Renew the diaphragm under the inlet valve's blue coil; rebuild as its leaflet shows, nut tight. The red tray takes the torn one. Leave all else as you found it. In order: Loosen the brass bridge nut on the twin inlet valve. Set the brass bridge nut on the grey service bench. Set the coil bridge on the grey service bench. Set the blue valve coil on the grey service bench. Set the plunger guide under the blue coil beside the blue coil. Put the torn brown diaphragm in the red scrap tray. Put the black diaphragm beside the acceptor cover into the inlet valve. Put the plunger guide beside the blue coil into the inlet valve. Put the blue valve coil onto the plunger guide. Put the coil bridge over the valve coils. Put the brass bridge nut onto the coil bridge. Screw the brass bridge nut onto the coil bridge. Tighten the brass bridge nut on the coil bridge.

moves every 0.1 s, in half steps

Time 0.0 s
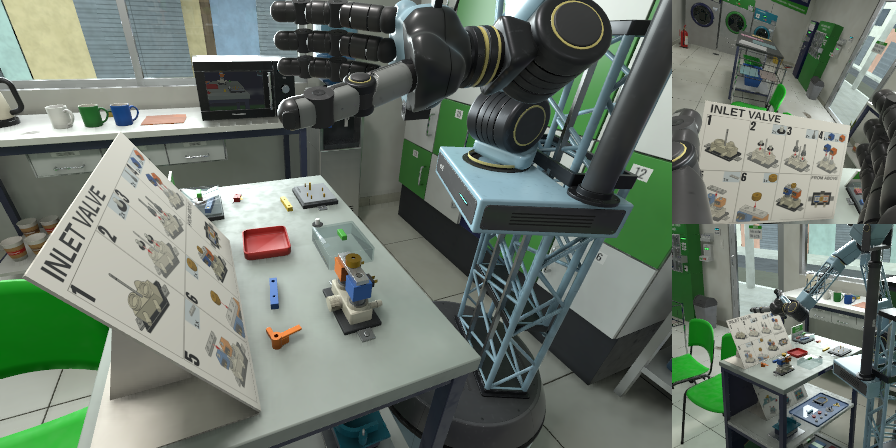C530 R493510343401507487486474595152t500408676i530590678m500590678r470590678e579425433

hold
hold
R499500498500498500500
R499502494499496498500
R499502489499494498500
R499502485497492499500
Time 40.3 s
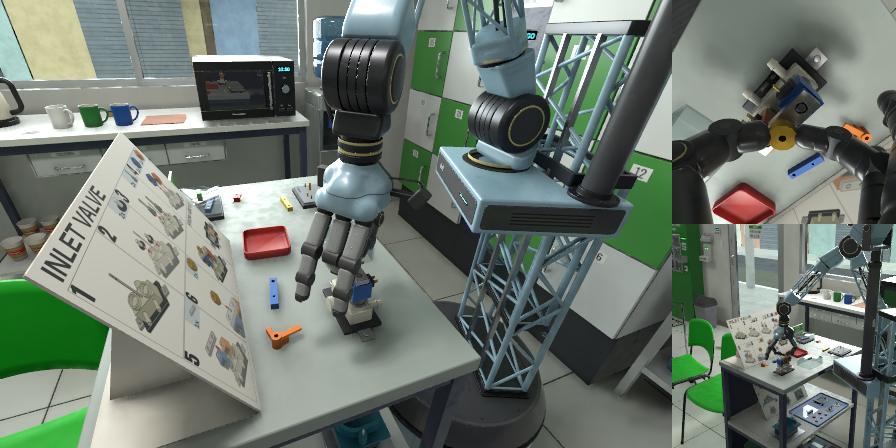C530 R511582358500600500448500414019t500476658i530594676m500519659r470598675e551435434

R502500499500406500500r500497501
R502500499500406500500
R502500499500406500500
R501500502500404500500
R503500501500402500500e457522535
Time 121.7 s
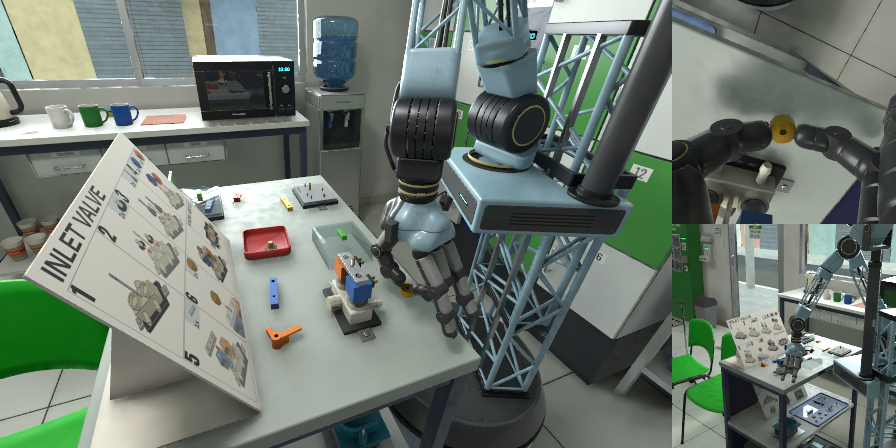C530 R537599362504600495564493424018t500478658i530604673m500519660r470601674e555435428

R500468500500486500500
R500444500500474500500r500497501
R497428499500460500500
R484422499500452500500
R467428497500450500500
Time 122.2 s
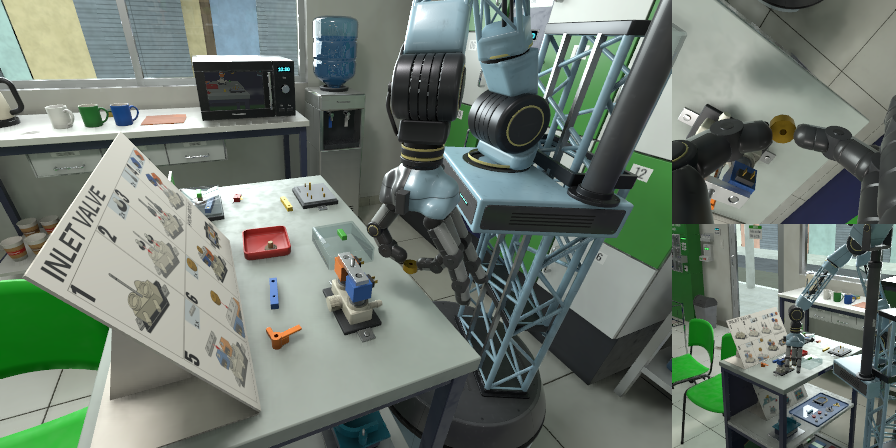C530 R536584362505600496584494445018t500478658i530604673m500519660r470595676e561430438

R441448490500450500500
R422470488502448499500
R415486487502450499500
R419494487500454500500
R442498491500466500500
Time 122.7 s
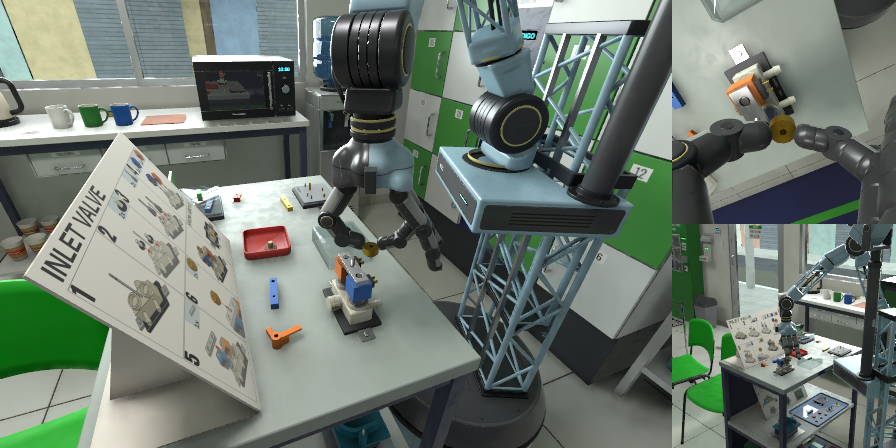C530 R519575360506600499599494485018t500478658i530604673m500519660r470595676e549435443

R463502494500478500500
R483502497500488500500
hold
hold
R502500499499502503500
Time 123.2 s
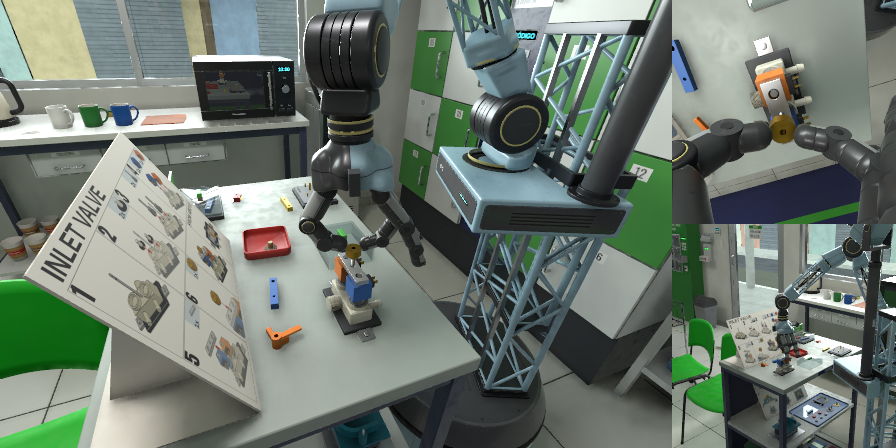C530 R512575359507600500600493501018t500478658i530604673m500519660r470595676e544438443

R500500500
hold
hold
hold
R503500501
R503506501
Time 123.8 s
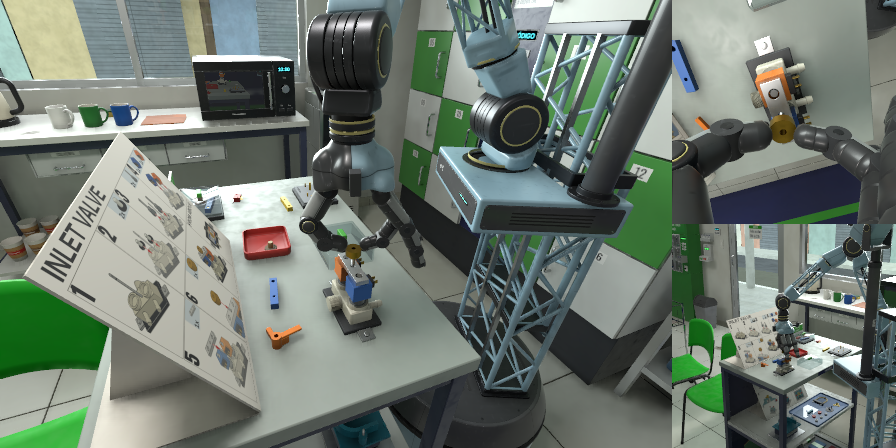C530 R512576359506600500600494500018t500478658i530604673m500519660r470595676e545437443

R501508502501500502500
R500506500
R500506500500500504500
R500508500500500509500
R502508499498500510500
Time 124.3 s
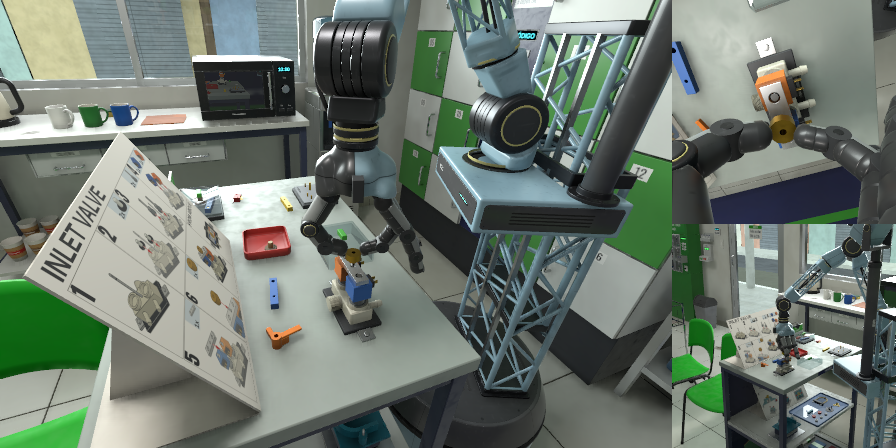C530 R512578359502600500600498500018t500478658i530604673m500519660r470595676e546437441

R503508501
R501506502
hold
Rt500505498r500499500
hold
hold
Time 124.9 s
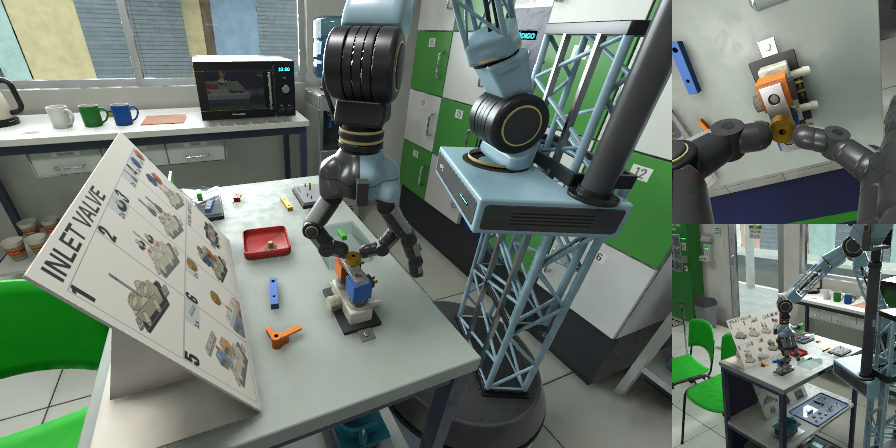C530 R512579359500600500600500500016t500478658i530604673m500518660r470594676e547437441

R500502500500540500500t500506497m500492497
R500502500500580500500
R502502499502594499500
R502502499502594499500
R502502499500592500500
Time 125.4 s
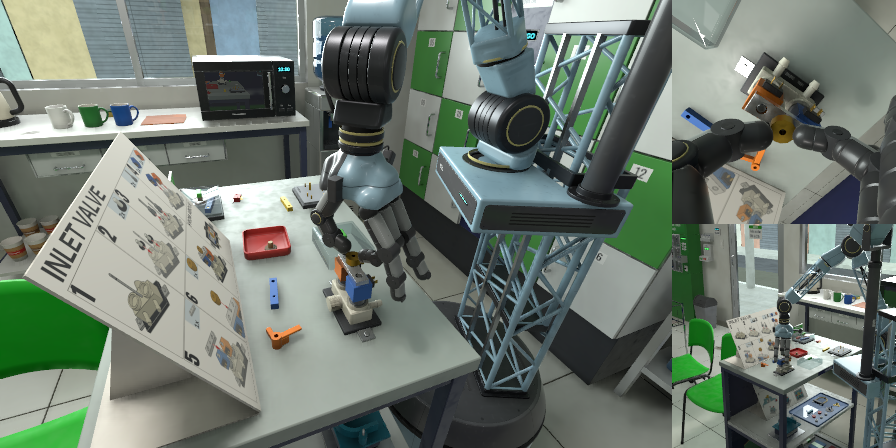C530 R512579358500600500580500439016t500478658i530604673m500518660r470594676e553434436

R502502499500592500500
R500502500500592500500
R500502500502590499500
R500502500503590501500
R500502500501590502500
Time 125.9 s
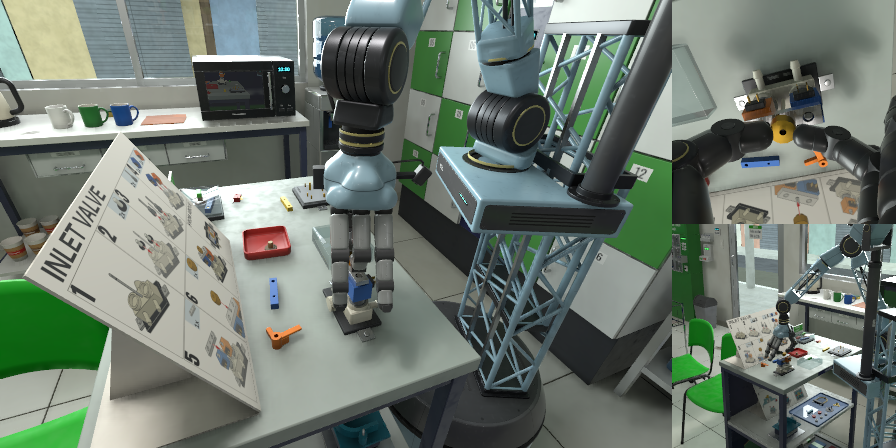C530 R512579358500600500505500400016t500478658i530604673m500518660r470594676e559432429

R500502500500590500500
R500502500500588500500
R500502500500588500500
R500502500500590500500
R498502501500590500500
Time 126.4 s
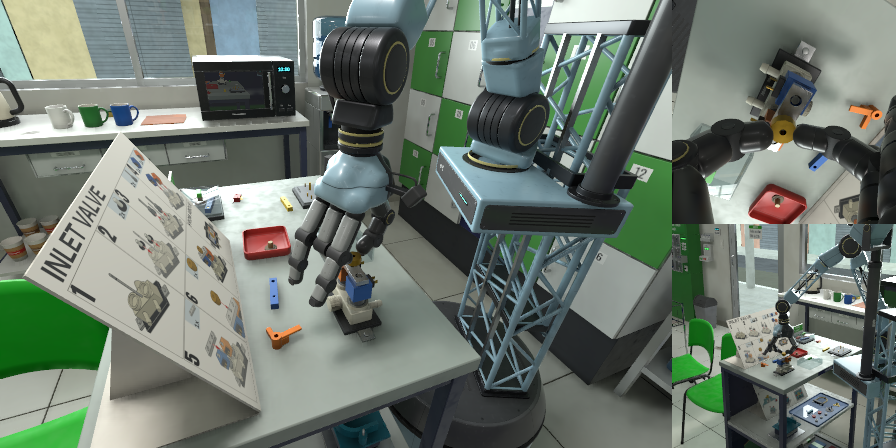C530 R512579358500600500422500437016t500478658i530604673m500518660r470594676e564432425

R498502501501590502500
R499502503503590501500
R499502503502588499500
R499502503500588500500
R499502503500590500500
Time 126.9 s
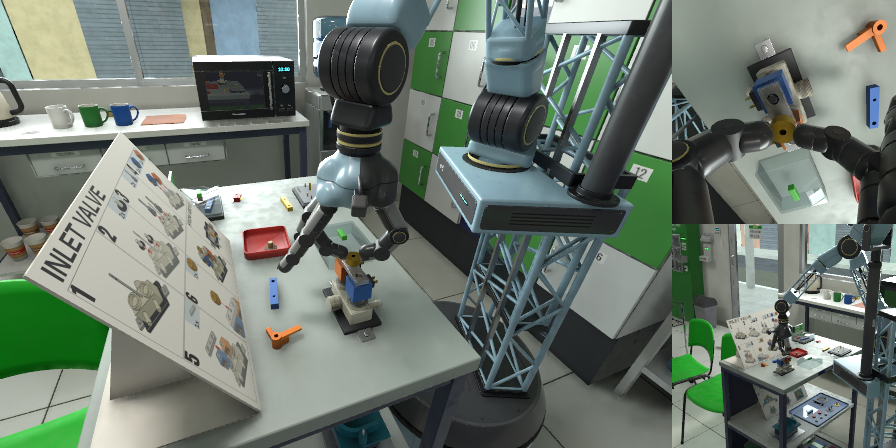C530 R511579358500600500402500518016t500478658i530604673m500518660r470594676e568431420

R501502502500590500500
R501502502501588502500
R499502503501588502500
R499502503500590500500
R501502502500590500500
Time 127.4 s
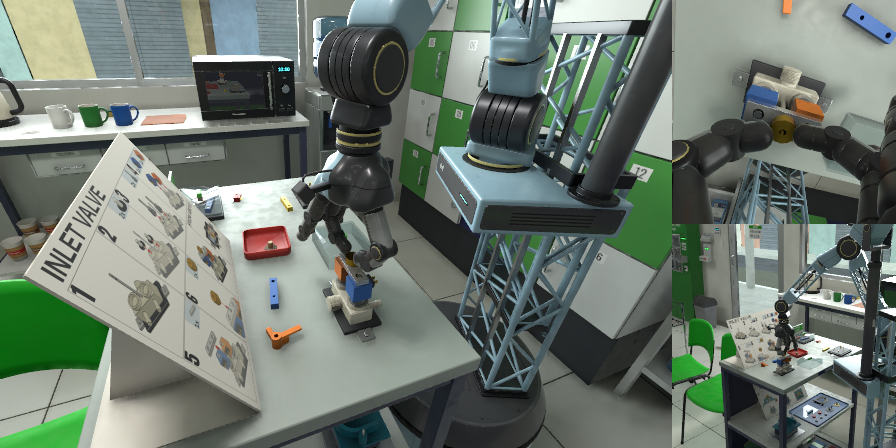C530 R511579358500600500449500586016t500478658i530604673m500518660r470594676e572431416

R501500502500588500500
R501500502502588499500
R501502502502590499500
R501500502501590502500
R501500502501588502500t500503499i500502499m500495498
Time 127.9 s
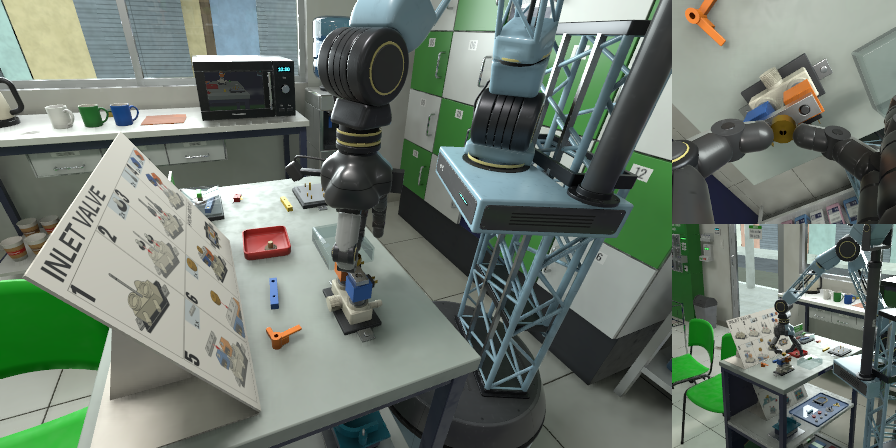C530 R511579359500600500532500595016t500478658i530604673m500518660r470594676e577431412

R501502502500588500500t500501500i500501500m500499500
R501502502500576500500t500499500m500501500
R503500501500514500500
R503500501500446500500t500498500m500502500
R501500502500414500500m500502500
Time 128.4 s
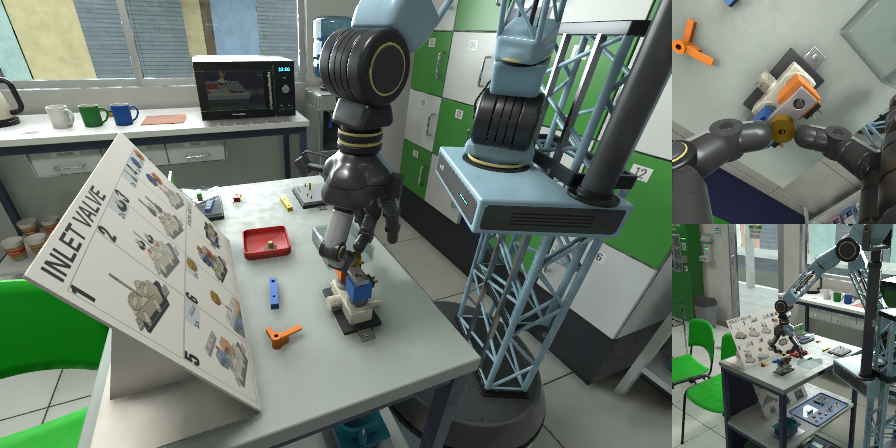C530 R512579359500600500551500586019t500477658i530604673m500519660r470594676e578432410

R500500500500408500500t500495500i500502499m500505500r500502499
R500500500500410500500t500494500i500509494m500506500r500514493
R498500501500410500500i500510493r500520489
R498500501499410498500t500498500i500515488
R500500500499412498500i500511492r500515490
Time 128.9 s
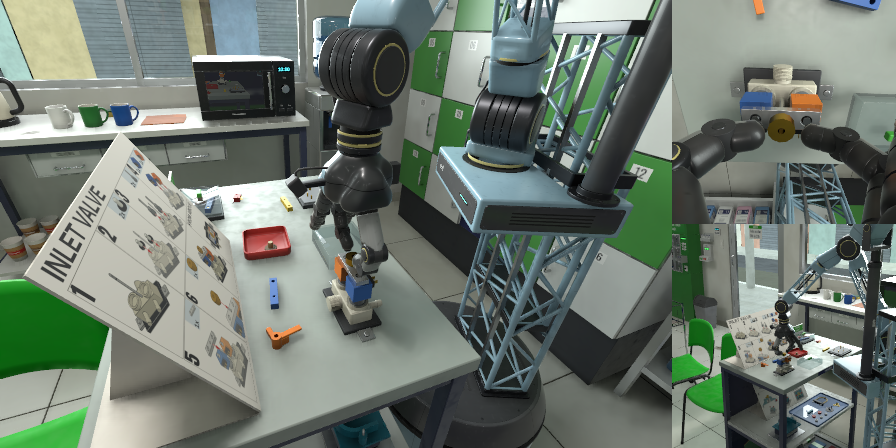C530 R511579359500600500467500594031t500471658i530612668m500525660r470611667e574431415

R500502500500412500500t500501500i500508493r500512491
R499502498500410500500i500505496
R499502498499410498500i500506494r500505495
R500502500499412498500
R500502500497412499500i500503497r500502498
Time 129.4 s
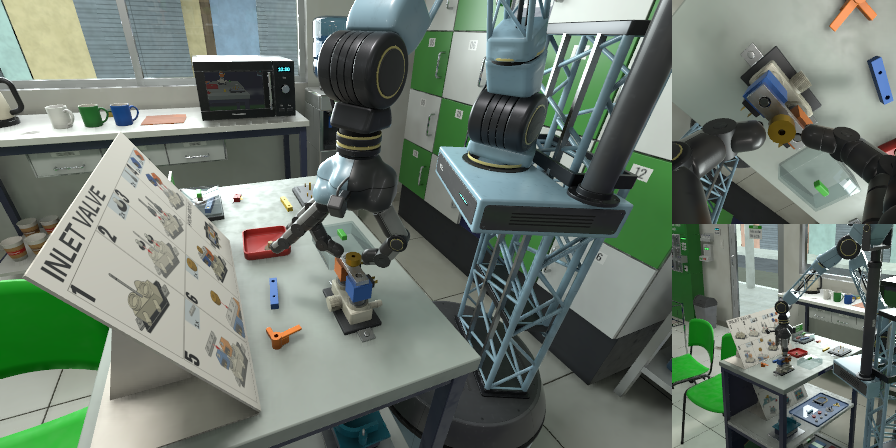C530 R511580358500600501407500537030t500472658i530621660m500526660r470623658e569431418

R500502500497412499500i500505496
R500502500500410500500i500505496
R501502497500410500500i500504496
R501502497500412500500i500501499
R500502500500412500500i500501499
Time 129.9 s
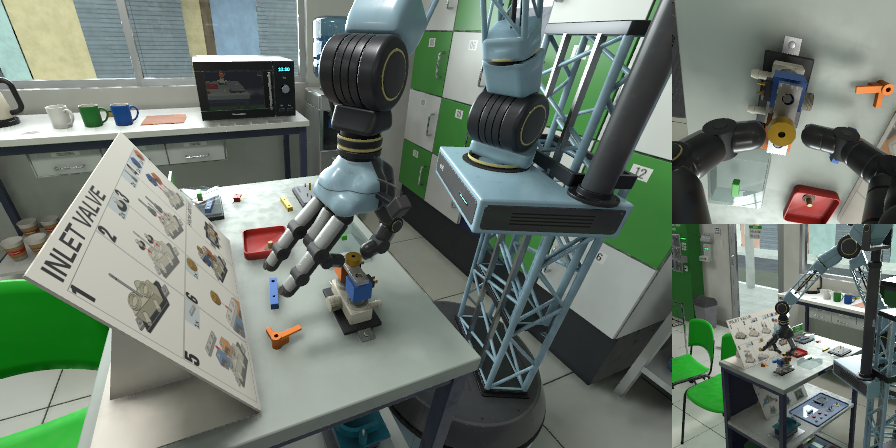C530 R511581358499600500416500446030t500472658i530622659m500526660r470625656e564432422

R502502499499412498500i500503497
R502504499499412498500
R500504500500412500500
R503502501500410500500
R503502501500410500500
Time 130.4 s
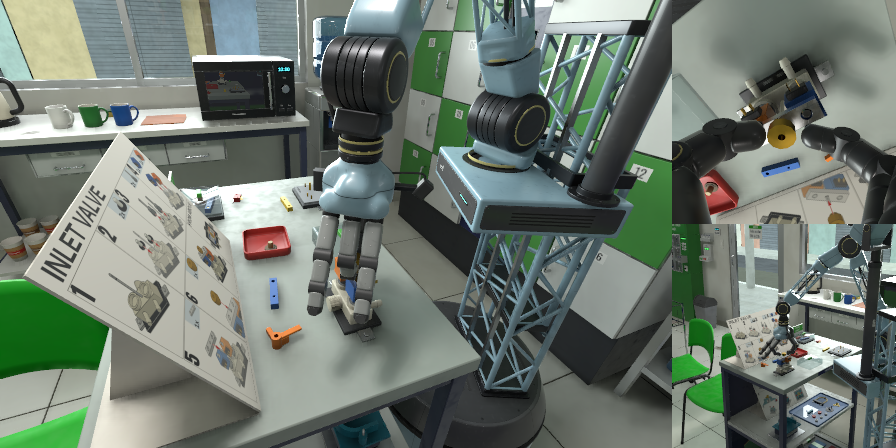C530 R512582358500600500486500401030t500472658i530622659m500526660r470625657e559433427

R501502502499410498500
R500502500499408498500
R500502500500408500500
R503502501500408500500
R503502501500408500500
